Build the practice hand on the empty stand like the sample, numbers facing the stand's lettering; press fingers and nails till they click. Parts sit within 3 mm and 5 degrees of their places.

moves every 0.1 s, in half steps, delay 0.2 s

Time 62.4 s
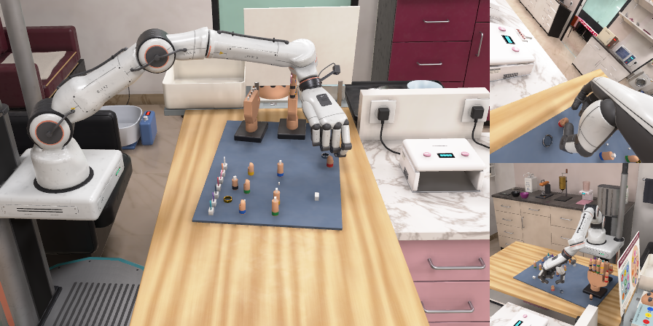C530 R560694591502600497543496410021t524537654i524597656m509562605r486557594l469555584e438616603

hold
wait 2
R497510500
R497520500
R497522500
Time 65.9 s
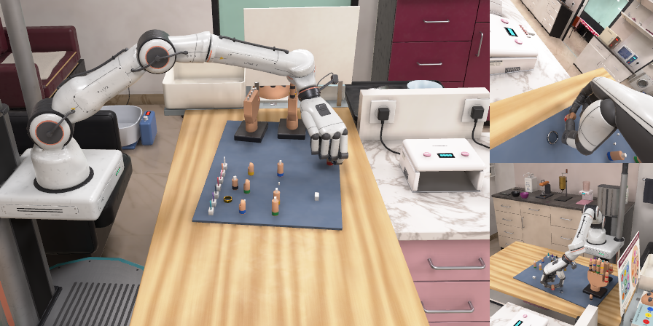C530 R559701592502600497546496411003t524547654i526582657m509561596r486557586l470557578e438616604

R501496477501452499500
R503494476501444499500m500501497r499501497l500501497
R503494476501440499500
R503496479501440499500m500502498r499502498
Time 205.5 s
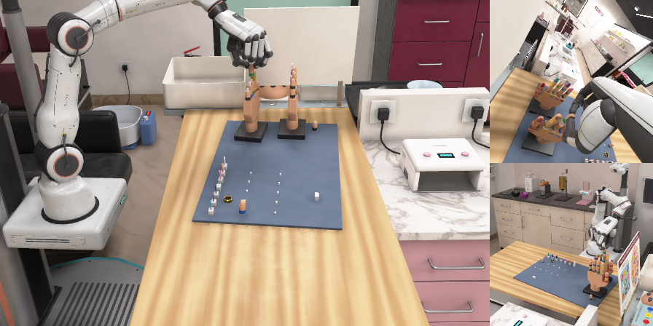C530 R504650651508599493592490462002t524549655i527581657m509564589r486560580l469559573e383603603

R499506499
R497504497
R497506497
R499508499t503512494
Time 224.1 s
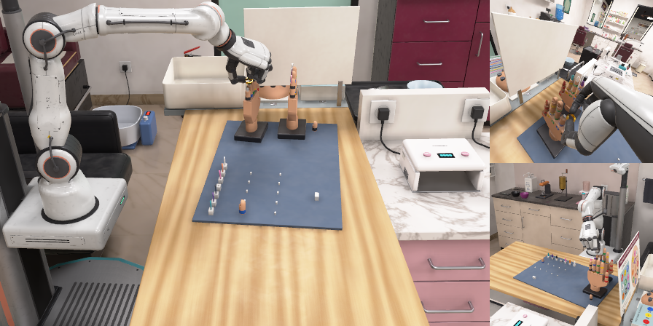C530 R503656642497594533598495521007t525545655i526583657m509564589r486561580l469559572e371600590

hold
hold
R499498499
hold
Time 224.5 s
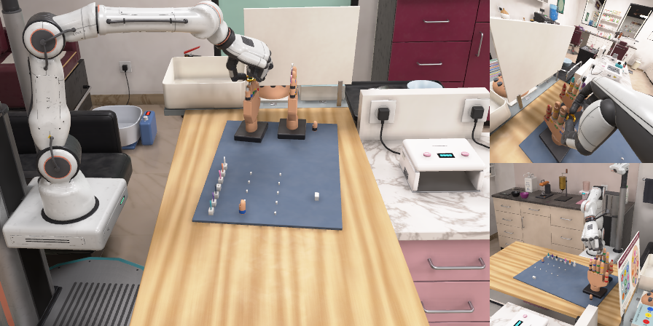C530 R504655645499594535598495517007t525545655i526583657m509564589r486561579l469559572e371600591

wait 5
R497498497
hold
hold
hold
R497510497499500499500
R497520497
R499520499
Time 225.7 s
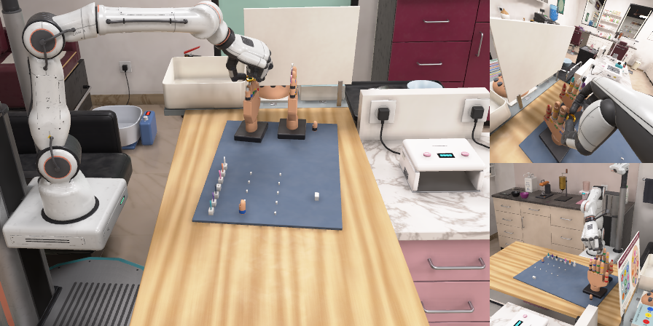C530 R504656644499594535598495517007t525545655i526583657m509564589r486561579l469559572e371600590

R499512499
R499508499
hold
R499500501
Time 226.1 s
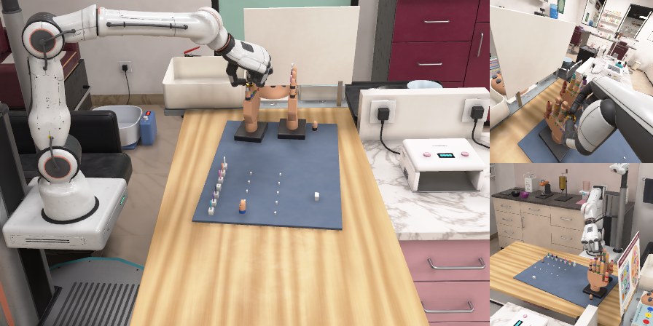C530 R504660644499594534598494517007t525545655i526583657m509564589r486561580l469559572e370600590

R497498503497500500500
R497500505490500498500
R497500505480500496500
R497502505473500494500
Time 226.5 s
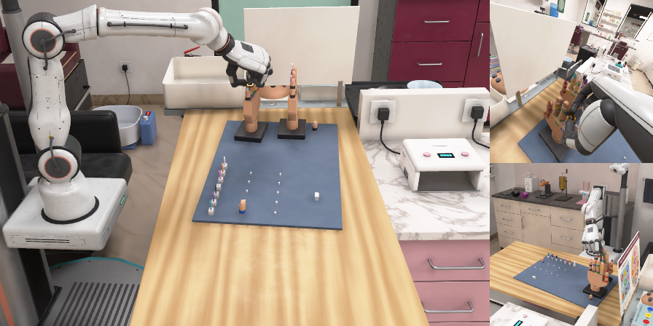C530 R504660645500595532598494517007t525545655i526583657m509564589r486561579l469559572e370600591

R497502505468500494500
R498502504466500493500
R498502504466500493500
R497504500479500495500
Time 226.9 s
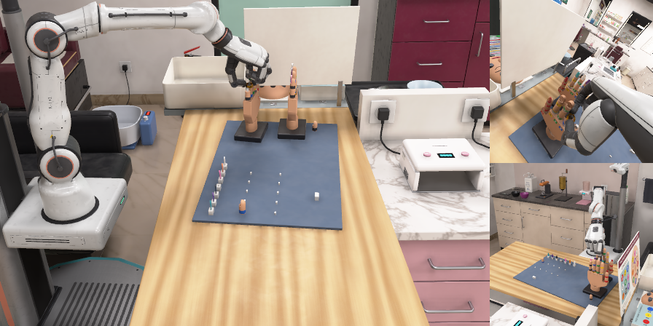C530 R503661645503599513598494519007t525545655i526583657m509564589r486561579l469559572e371600592

R499504499493500498500
hold
hold
hold
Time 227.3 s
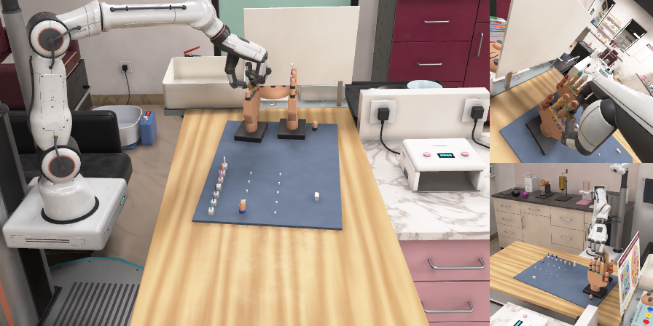C530 R503662645506600500598494519007t525545655i526583657m509564589r486561579l469559572e372600593

R499510499
R499522499
R499526499
R497524497
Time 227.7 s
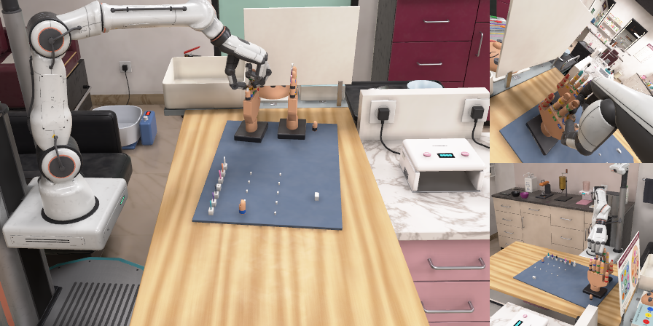C530 R503664645506600500598494519007t525545655i526583657m509564589r486561579l469559572e372600593

R497520497
R499516499
hold
Rt503516493i502487493
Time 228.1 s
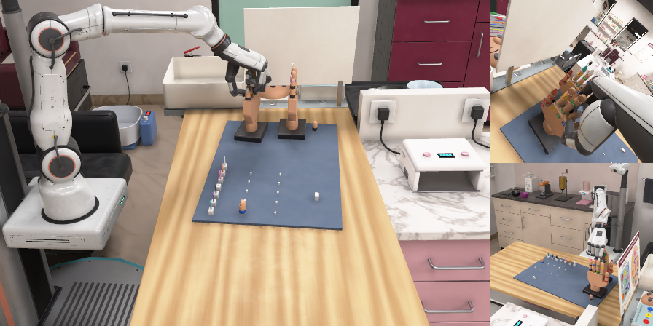C530 R503669645506600500598494519007t525545655i526583657m509564589r486561580l469559572e372600593

Rt502513494i501490495
hold
Rt501510496i501492497
Rt500503499i500497499
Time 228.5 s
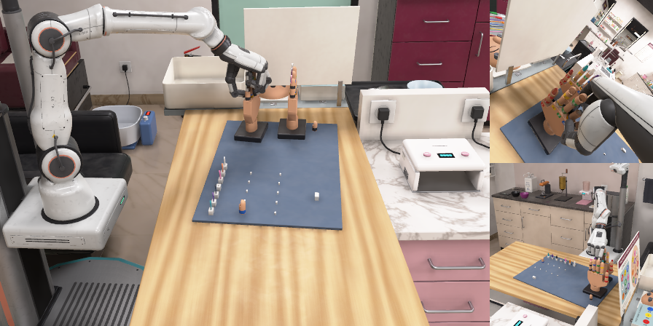C530 R503670645506600500598494519007t525545655i525583657m509564589r486561579l469559572e373600593

Rt500499500i500501500
Rt500498500
Rt500498500i500502500
Rt500497500i500503500
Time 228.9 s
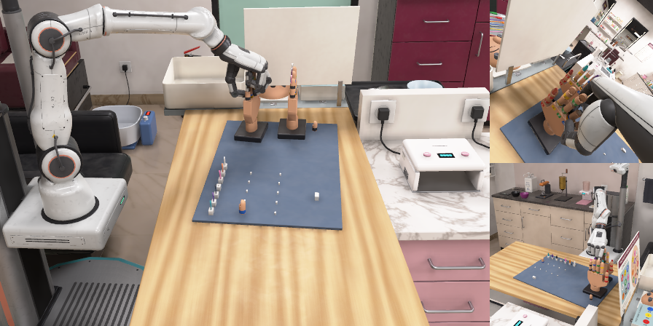C530 R503670645506600500598494519008t526544655i525584657m509564589r486561579l469559572e372600593

Rt499495500i499507500m500499503r500499502l500499502
Rt499492500i499511499m500499504r500500505
Rt499496500i499508499m500498512r500499506l501497507
Rt499499500m500499509r500499504l501499504
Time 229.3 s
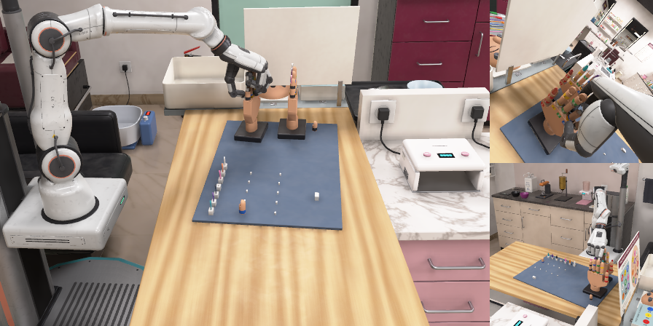C530 R503670645506600500598494519016t525539655i525590657m509564590r486561581l468559573e373600593

Rm500500515r500496506l501498507
Rm499501515r500497505l501499506
Rm499501513r500498505l501499505
Rm500502508r500500503
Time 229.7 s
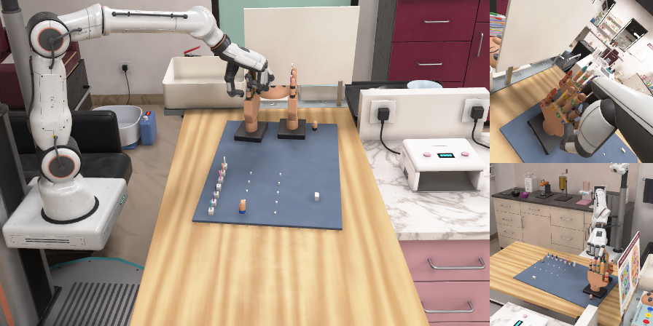C530 R503669645506600500598494519020t524537655i524596656m509561602r486558589l469556581e372600593

R499496499m500501500r500500503
R499488499m500501499
R499480499m500501497
R499464499m500500496
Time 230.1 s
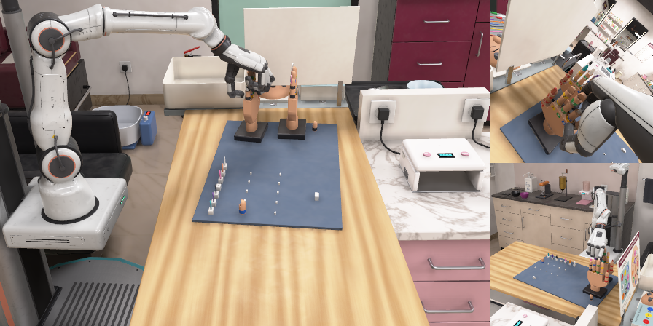C530 R503670645506600500598494519021t524537655i524596656m509563612r486557593l470555584e372600593

R497452497
R497450494m500499497
R498460489500502500500m500499498
R497480470500504500500m500499498
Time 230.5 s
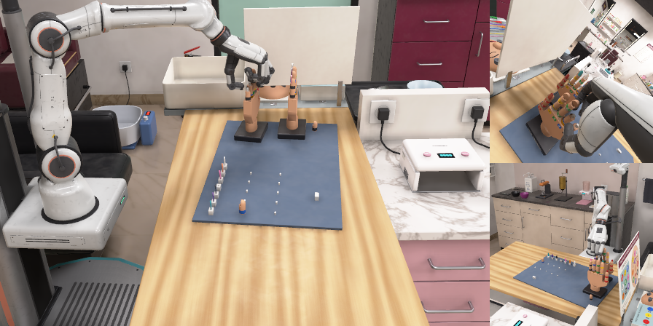C530 R503662645506600500598494520021t524537655i524596656m509563608r486557594l470555584e372600593

R496498447500506500500
R494506427501506499500
R493512412501508499500
R493514402499510499500
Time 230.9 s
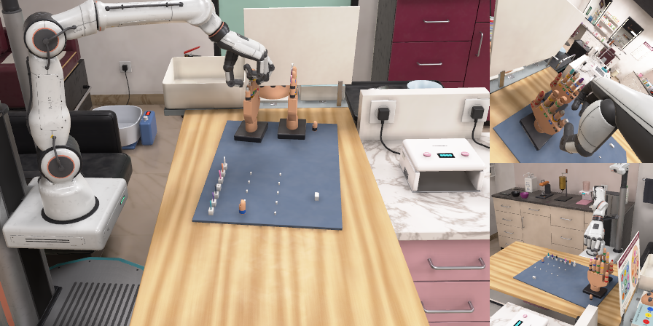C530 R503659637506600500599494516021t524537655i524596656m509562606r486557594l470555584e370600592

R493518396499512499500
R493518396499512499500
R491520395499512499500
R491520398499514499500
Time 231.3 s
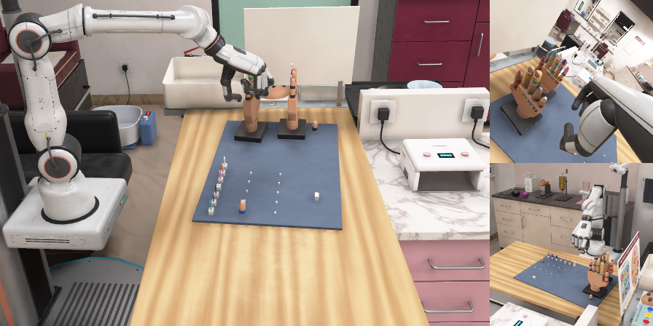C530 R502662616507600501599493509021t524537655i524596656m509562605r486557594l470555584e363599589

R493522396499514499500
R493522396499512499500
R493524396499512499500
R493526396497514500500
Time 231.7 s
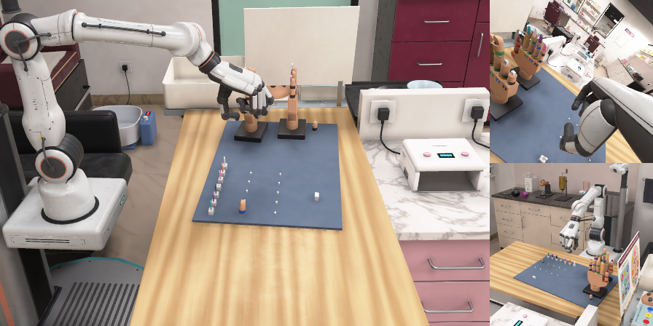C530 R500667593509600500600491499021t524537655i524596656m509562605r486557594l470555584e358600589

R493526396497514500500
R494528398497514497500
R493528399497512497500
R491532400499512499500
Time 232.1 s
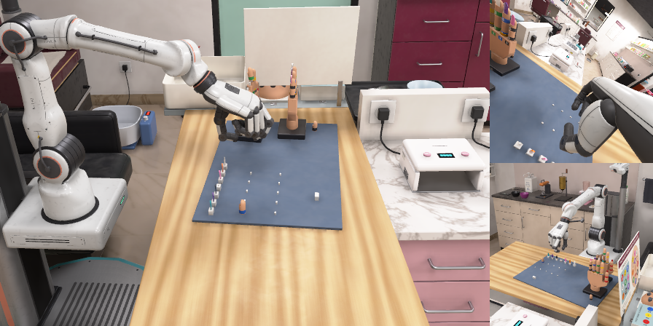C530 R498673570510600499599490489021t524537655i524596656m509562605r486557594l470555584e357600590

R494532401497512500500
R495536408497512500500
R496536418497510497500
R495536435497508497500
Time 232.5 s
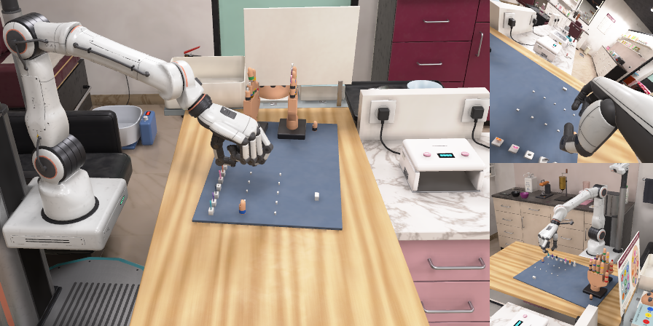C530 R497680548510599498598489481021t524537655i524596656m509562605r486557594l470555584e361599589

R494534452497506500500
R496528471497504500500
R499518487497504500500
R500508497
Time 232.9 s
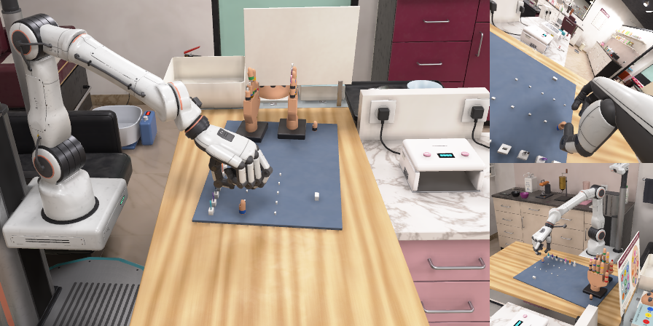C530 R496688535511599497596489475021t524537655i524596656m509562605r486557594l470555584e366599587

hold
hold
hold
hold
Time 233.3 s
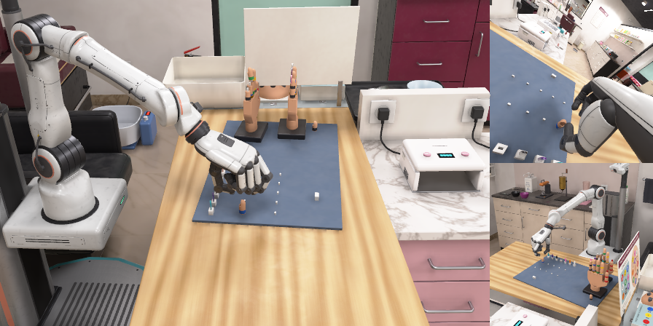C530 R496689534511599496596488474021t524537655i524596656m509562605r486557594l470555584e367600586

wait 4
R499500501
hold
hold
hold
R500500500t500505500i500495500
R500502500
R499504501i501495500
R499504501t500502500
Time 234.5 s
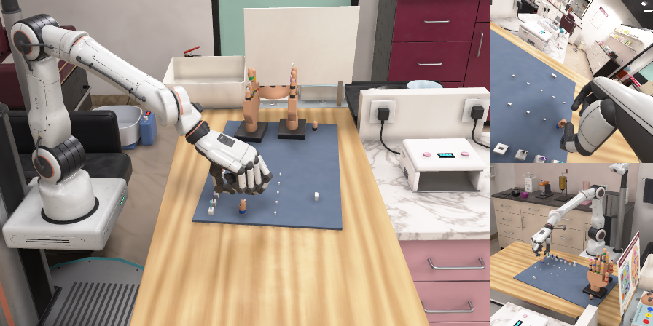C530 R496690534511599496596488474017t524539655i524593656m509562605r486557594l470555584e367600587

R500504500t500502500i500498500
R500504500t500499499
R497504500t501504498i501493498m500500497r500501497l500500498
R497504500t500500499i500498499m500501500r499500500l500500501
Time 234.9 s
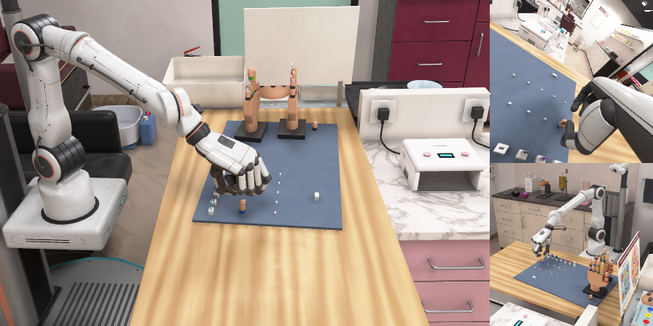C530 R496691534511599496596488474012t524543655i525590657m509562605r486557594l470555584e368600586

R500504500t500501500i500501500m500500501r500500501l500500501
R500506500t500499501m500500502
R500514500
R497520500
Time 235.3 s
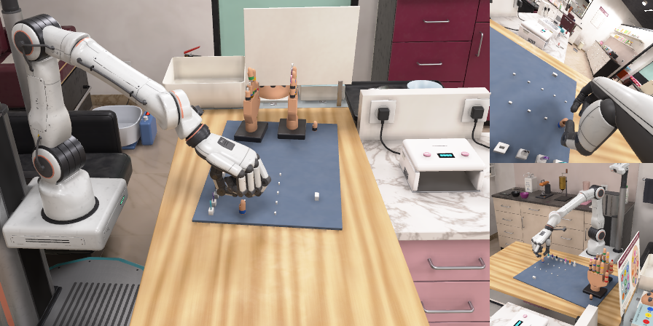C530 R496692534511599496596488474010t524544654i525589656m509562605r486557594l469555585e368600586

R497522500
R500520500
R500516500
R500508500
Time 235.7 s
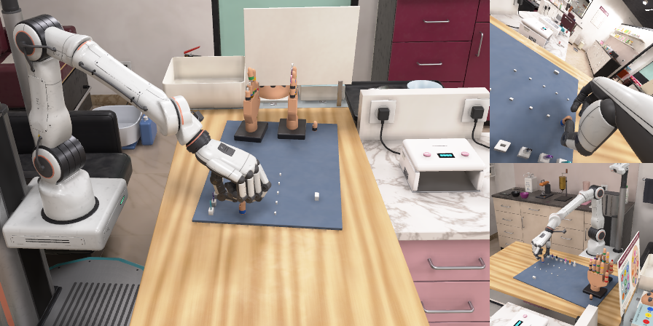C530 R496697534511599496596488474011t524543654i525589656m509562605r486557594l469555585e369600586

R497502500
hold
hold
hold
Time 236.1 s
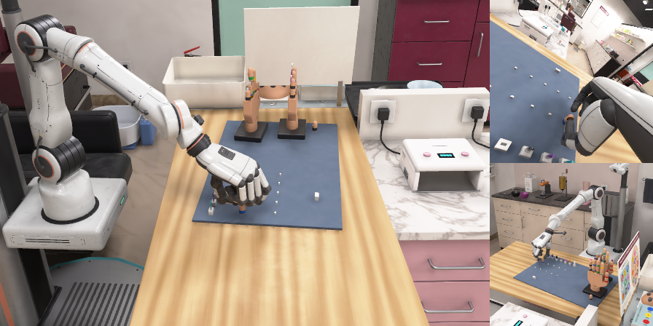C530 R496699534511599496596488474011t524543654i525589656m509562605r486557594l469555585e370600585

Rt500506500i500496500
hold
Rt500505500i500495500
Ri500495500
Rt500502500i501495500
Rt500502500i501495500
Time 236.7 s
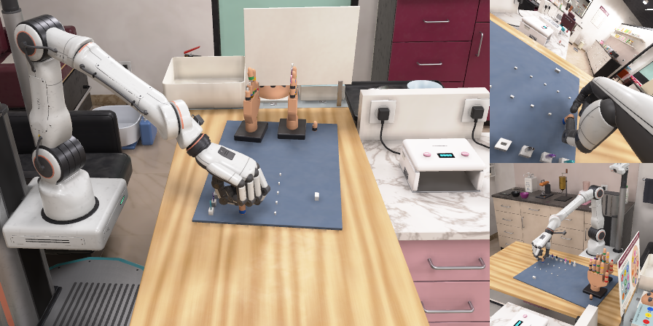C530 R496698534511599496596488474003t524549654i525586656m509562605r486557594l469555585e370600585

Rt500503500i501495500
Rt500504500i500495500
R500500500t500501499i500498499r500500499
Rt501505497i501495496m500500496r500500496l501501497
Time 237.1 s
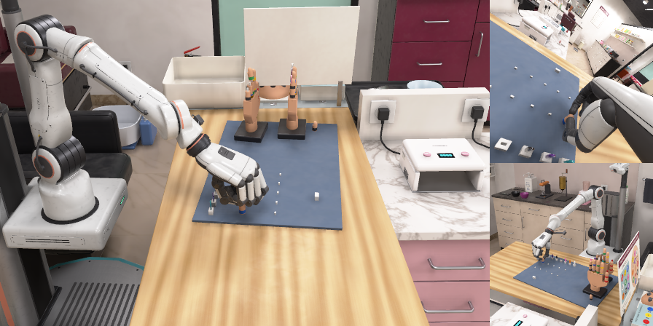C530 R496698534511599496596488474000t524551655i526580657m509562605r486557594l469555585e370600585

Rt501509495i502491494l501501496
Rt501510495m500500495r500500496
R499494501t501510495i501490495m500500495r500500496l501501496
R499486501r500500496
